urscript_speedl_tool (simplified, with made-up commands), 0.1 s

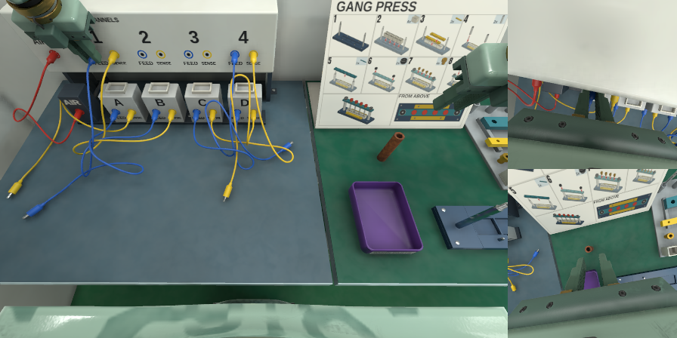R 340 296 312, 0 93 35, 100 0 0, 26. L -358 324 485, 0 95 32, 100 0 0, 12. Base. Head 0 59. Camera 508, 0 86 52, 100 0 0

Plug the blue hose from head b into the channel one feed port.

right: speedl(in_tool([0.000, 0.000, 0.000, 0.00, 0.00, 0.00]), a=5)
right: rq_move(195)
left: speedl(in_tool([0.000, 0.000, 0.000, 0.00, 0.00, 0.00]), a=5)
left: rq_move(255)
set_base([0.000, 0.000, 0.00])
set_head([0.00, 0.00])
